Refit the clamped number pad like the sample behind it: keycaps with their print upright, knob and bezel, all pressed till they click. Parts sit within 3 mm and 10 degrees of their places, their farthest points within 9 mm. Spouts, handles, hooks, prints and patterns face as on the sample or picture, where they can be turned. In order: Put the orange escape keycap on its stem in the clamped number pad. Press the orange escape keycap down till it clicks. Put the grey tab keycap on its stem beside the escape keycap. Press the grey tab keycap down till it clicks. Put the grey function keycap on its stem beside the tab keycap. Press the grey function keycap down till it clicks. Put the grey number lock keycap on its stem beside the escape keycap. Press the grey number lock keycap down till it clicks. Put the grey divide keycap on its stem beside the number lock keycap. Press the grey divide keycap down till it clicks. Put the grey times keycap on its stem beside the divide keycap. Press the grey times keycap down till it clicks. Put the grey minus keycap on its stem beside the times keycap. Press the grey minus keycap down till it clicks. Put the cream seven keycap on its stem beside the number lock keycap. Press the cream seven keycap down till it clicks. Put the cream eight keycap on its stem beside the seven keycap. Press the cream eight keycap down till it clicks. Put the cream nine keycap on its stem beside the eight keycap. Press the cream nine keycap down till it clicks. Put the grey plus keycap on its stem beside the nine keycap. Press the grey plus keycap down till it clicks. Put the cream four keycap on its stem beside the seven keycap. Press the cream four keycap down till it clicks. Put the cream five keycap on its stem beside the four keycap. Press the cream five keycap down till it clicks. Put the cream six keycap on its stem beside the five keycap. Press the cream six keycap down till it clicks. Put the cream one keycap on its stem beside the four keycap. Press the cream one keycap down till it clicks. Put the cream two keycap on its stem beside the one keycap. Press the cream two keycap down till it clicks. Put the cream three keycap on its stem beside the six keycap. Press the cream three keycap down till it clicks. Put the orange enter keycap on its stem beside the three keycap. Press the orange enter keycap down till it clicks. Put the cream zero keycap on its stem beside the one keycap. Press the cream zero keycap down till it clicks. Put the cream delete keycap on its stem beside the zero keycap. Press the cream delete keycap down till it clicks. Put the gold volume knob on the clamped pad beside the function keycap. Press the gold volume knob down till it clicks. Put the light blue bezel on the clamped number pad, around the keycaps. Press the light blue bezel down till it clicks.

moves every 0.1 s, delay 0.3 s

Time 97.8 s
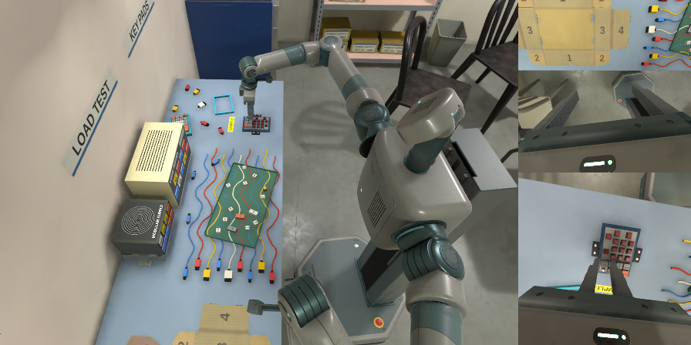C555 R488775526500600500495500400020e571700542 L516717285500600500491500600128e564675220

hold
R501497500
R501495500500500500480
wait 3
R501500499
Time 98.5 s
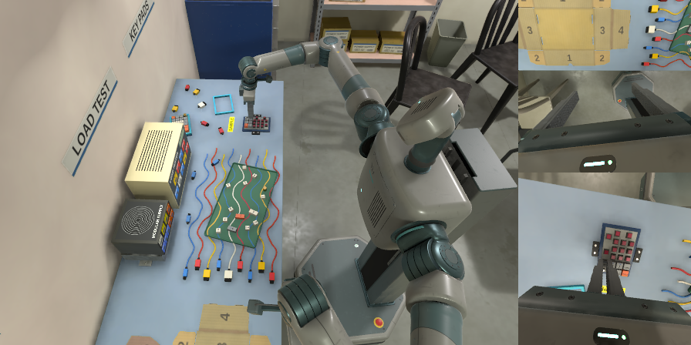C555 R487774526500600500495500400000e571700542 L516717285500600500491500600128e564675220

R501506499
R501514499
R501520499
R501526499
R501527499
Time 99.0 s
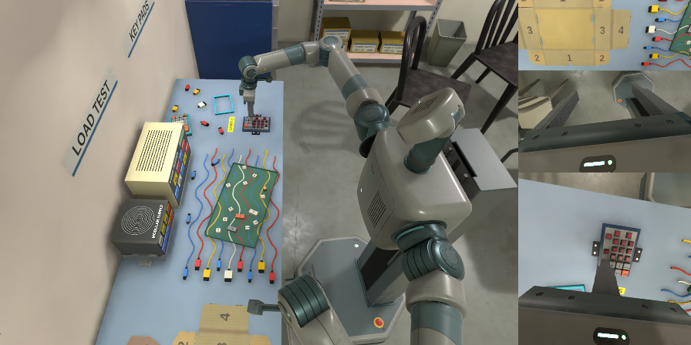C555 R487775526500600500495500400000e571700542 L516717285500600500491500600128e564675220

hold
hold
hold
hold
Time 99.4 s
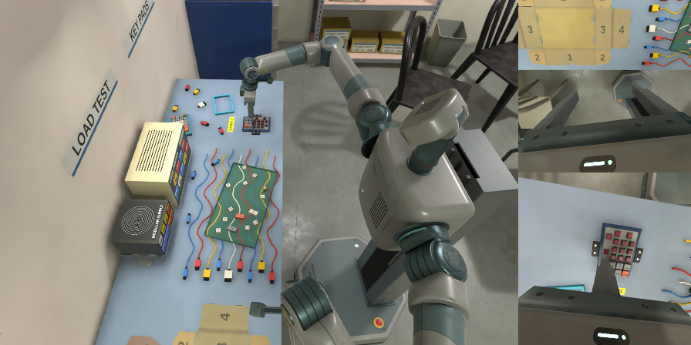C555 R487775526498600501495501400000e571700542 L517717284500600500491500600128e564675220

hold
R502512500
R502498498
R501489493499498499500
R501481483499494500526
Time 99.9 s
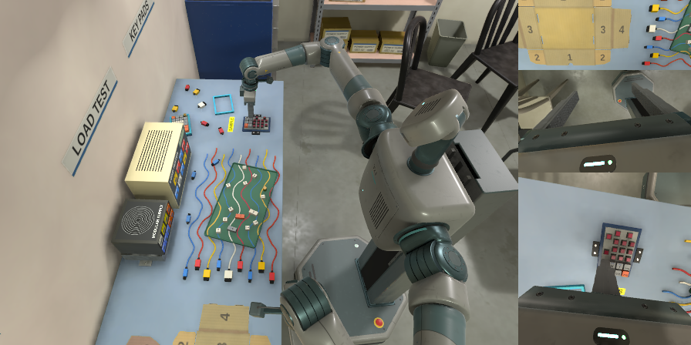C555 R487775526499600502495501400000e570701541 L517717284500600500491500600128e564675220

R501481465499489501500
R502486448500484501500e485499498
R500494436500481500500e476502496
R498498432500479500500
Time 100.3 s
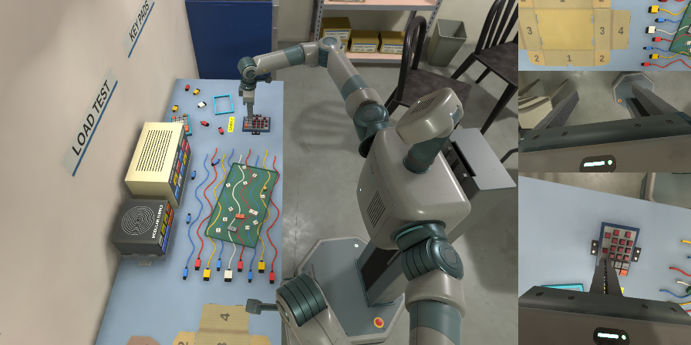C555 R487773524500600501498501400019e570701541 L515717285500600500491501600128e564675220

R498500431499479500500
R499499431499479500500
R500499431500479500500
R500499431500479500500
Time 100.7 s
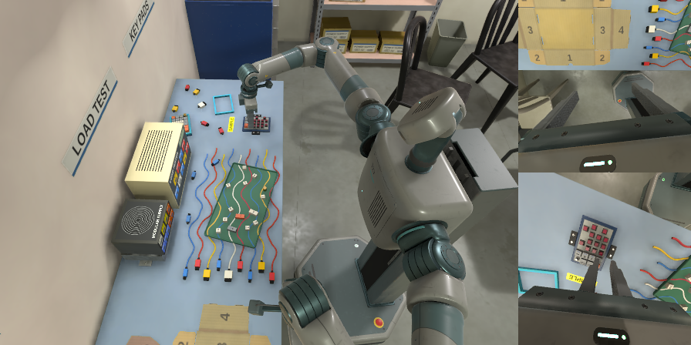C555 R487770502500600501521501402026e562702539 L516717285500600500491500600128e564675220

R499500431500479499500e452510480
R499500432499479499500e451508477
R498500431499479499500
R499499431499479500500
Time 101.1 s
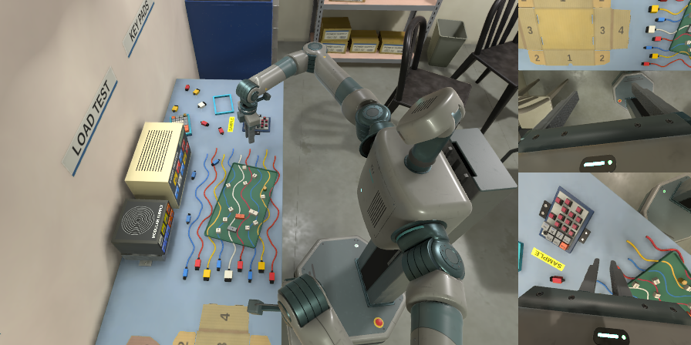C555 R487770482499600501541501409026e553704536 L516717285500600500491500600128e564675220

R499499431500479500500
R499499432500479500500
R499499432500479500500
R499500432499479500500
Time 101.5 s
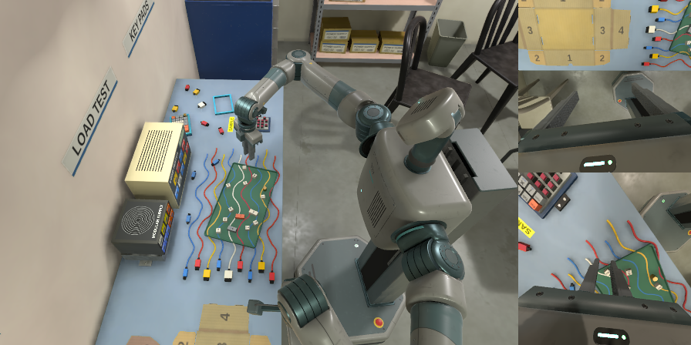C555 R486770456500600501565500424026e532708525 L516717285500600500491500600128e564675220

R499500431499479500500e451507451
R499500432499479500500e453505447
R499499432500479500500e455504445
R499499432500480500500e458504442
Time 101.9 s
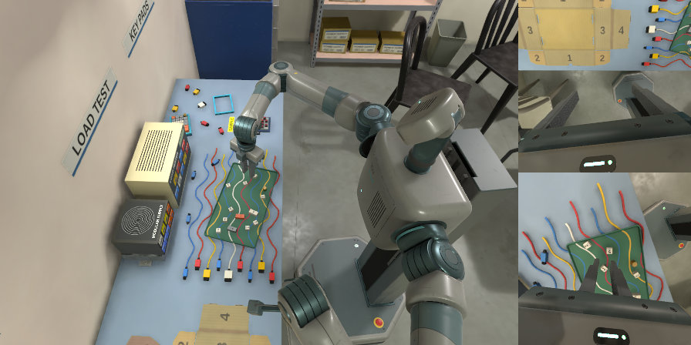C555 R486770433500600501581500442026e515712509 L516717285500600500491500600128e564675220

R499499432499479500500
R499500432499479500500
R500501435499479500500
R500503441500479501500
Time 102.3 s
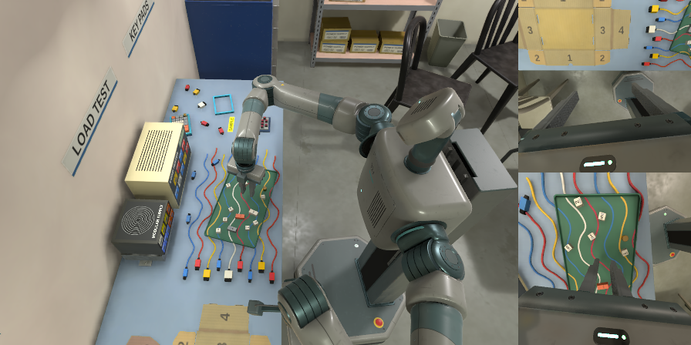C555 R485770413500600501592500460026e503712495 L516717284500600500491500600128e564675220

R500509455499479501500
R500513471499480501500
R500512486499486500500
R501506495
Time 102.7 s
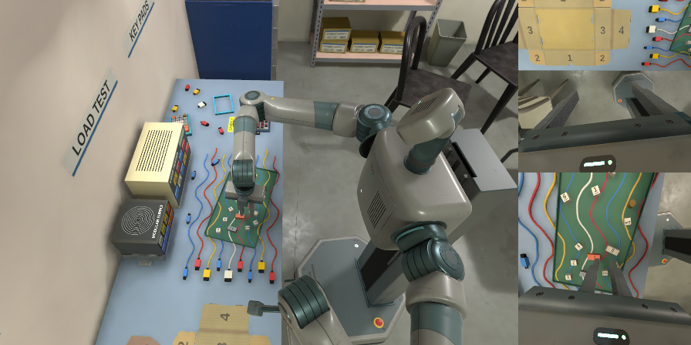C555 R485771391500600501599500484026e493714474 L516717284500600500491500600128e564675220

hold
hold
hold
hold
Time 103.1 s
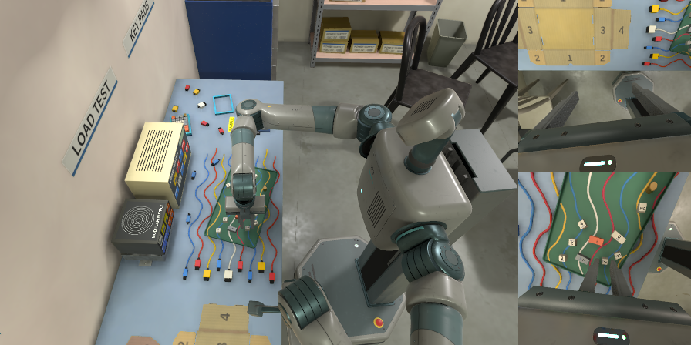C555 R485775383500600500600500502026e491716467 L516717284500600500491500600128e564675220

hold
R501500503
hold
hold
hold
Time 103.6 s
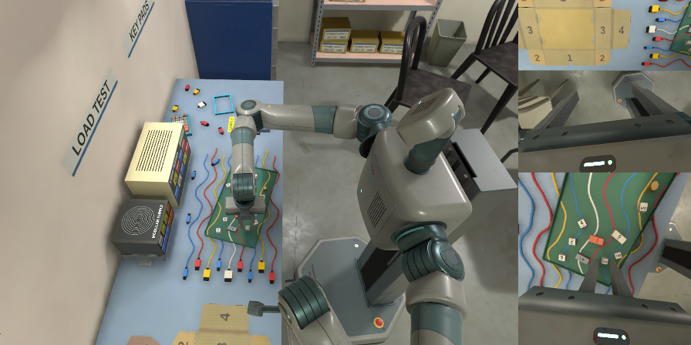C555 R485775383500600500600500503026e491716467 L516717284500600500491500600128e564675220

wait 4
R501505501
R501510502
R501513502
R500512501
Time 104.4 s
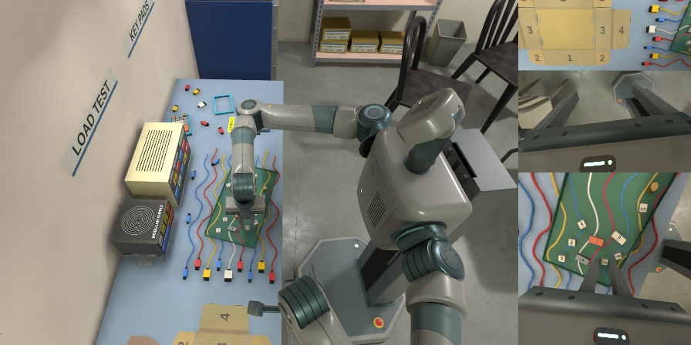C555 R485775383500600500600500502026e491716467 L516717284500600500491500600128e564675220

R501508501
hold
hold
R501500501500500500487
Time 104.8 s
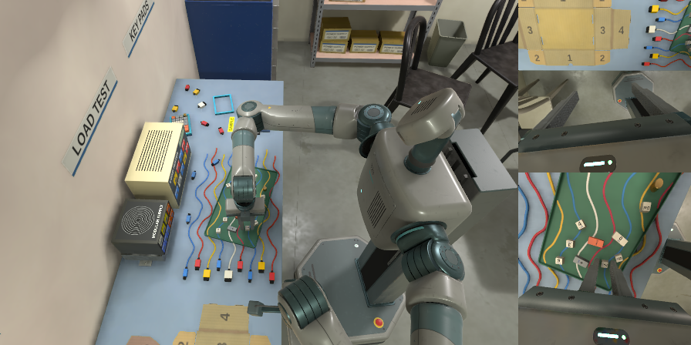C555 R485779384500600500600500502026e492719468 L516717284500600500491500600128e564675220

hold
hold
hold
hold
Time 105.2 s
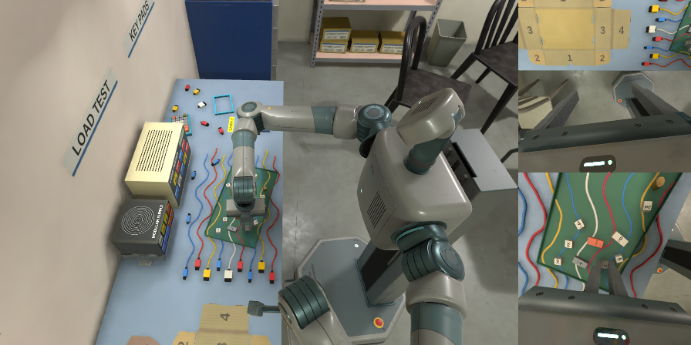C555 R485780384500600500600500502016e492719468 L516717284500600500491500600128e564675220

hold
R501492501500503500500
R501483503500507500500
R501474514500514501500
R503472529500519500500
R504478547500523500500
R505487561500524500500
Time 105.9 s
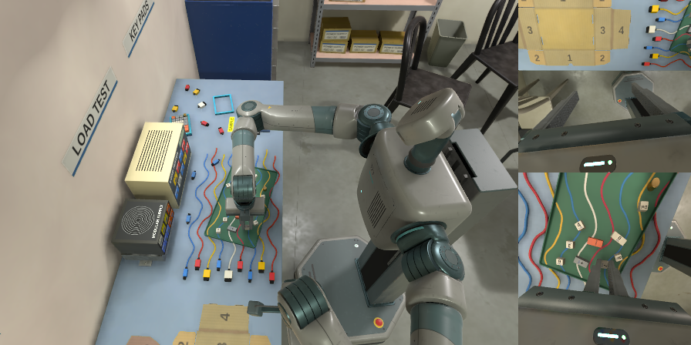C555 R485777384500600500600500498016e491718468 L516717284500600500491500600128e564675220

R505494569500525500500
R506498571500525500500e536495564
R506499571500525500500e540494562
R506499571500525500500e544493560
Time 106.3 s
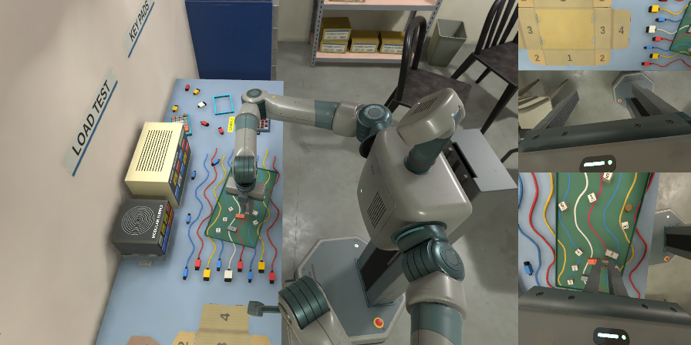C555 R486770402500600500595500469016e498714486 L516717284500600500491500600128e564675220

R506499571500525500500
R506499571500524499500
R505500571501524499500
R505500571501524500500
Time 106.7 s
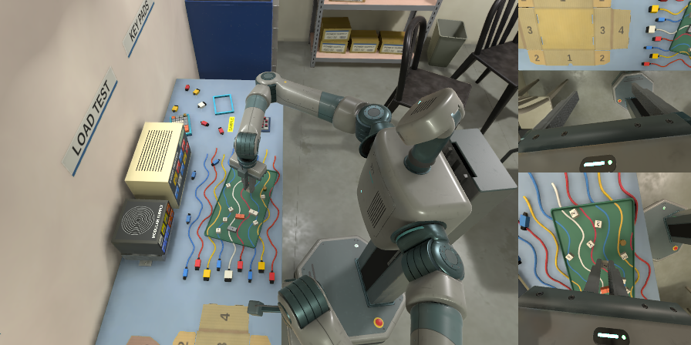C555 R487770426499600500582500442016e512712507 L516717284500600500491500600128e564675220

R505499571501525500500
R506499571500525500500
R506499571500525500500
R506499570500525500500
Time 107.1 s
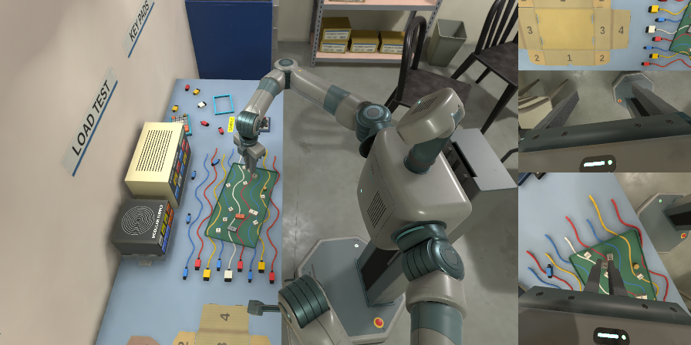C555 R488770447500600500565500424016e526710520 L516717285500600500491500600128e564675220

R506499570501525500500
R505499570501524500500
R505499570501524501500
R505499570501524501500
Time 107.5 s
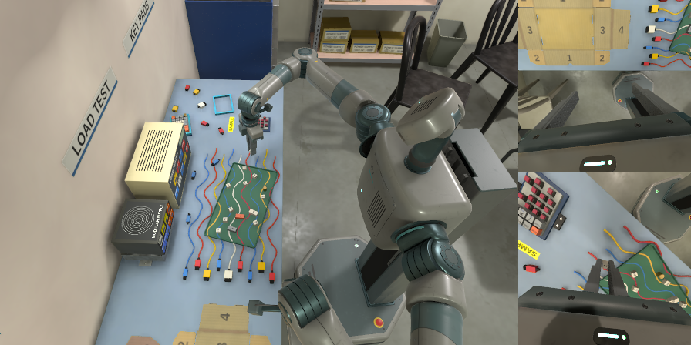C555 R490770474500600499537499407016e549706534 L516717285500600500491500600128e564675220

R506499567501525500500
R505499562501525500500
R505501550501525500500
R504502537501527500500
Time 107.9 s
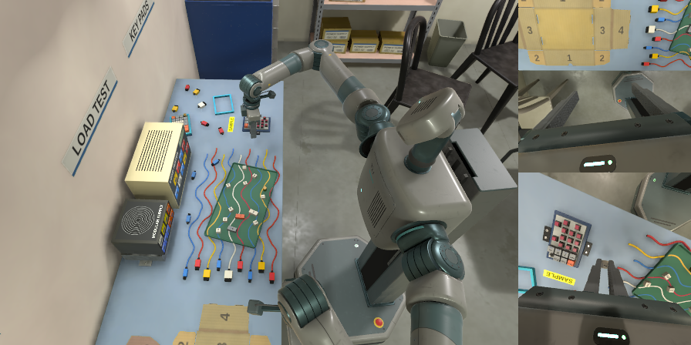C555 R491770497500600500509500400016e564702540 L516717285500600500491500600128e564675220

R502502521500536501500
R501500510500547501500
R501500502500556500500
R501499500500559500500
